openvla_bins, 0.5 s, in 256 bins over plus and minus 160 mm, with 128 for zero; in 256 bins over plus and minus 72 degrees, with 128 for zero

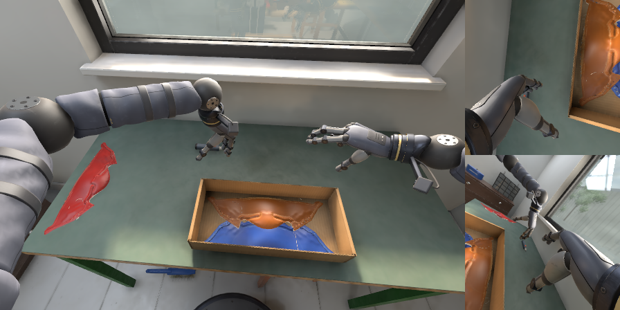R 250 -3 561, -51 32 80, -72 -66 -19, 96, tips 15 -12 123, 24 106 124, 6 106 125, -10 40 66, -21 39 59. L -56 -1 662, -40 74 54, -70 13 -70, 96, tips 15 12 123, 21 -104 125, 4 -107 125, -13 -107 122, -28 -104 102. Base. Head 0 50. Camera 1420, 0 -64 -77

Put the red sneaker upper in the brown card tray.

128 128 128 128 128 128 255 128 128 128 128 128 128 128 128 128 128 128 128 128 128 128 79 118 139 135 95 89 255 128 128 128 128 128 128 128 128 128 128 128 128 128 128 128 128 128 128 128 128
